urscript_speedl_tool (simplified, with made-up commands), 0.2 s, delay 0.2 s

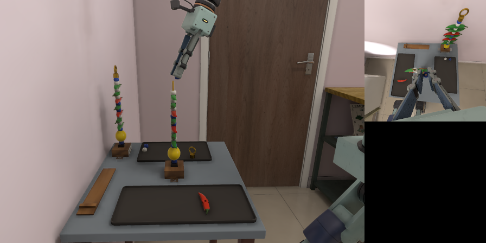R -14 87 779, -40 90 -13, -33 -1 94, 16. Camera 1170, 0 30 95, 100 0 0

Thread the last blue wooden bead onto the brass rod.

speedl(in_tool([0.027, -0.038, 0.007, -0.02, 0.00, 0.03]), a=5)
rq_move(236)
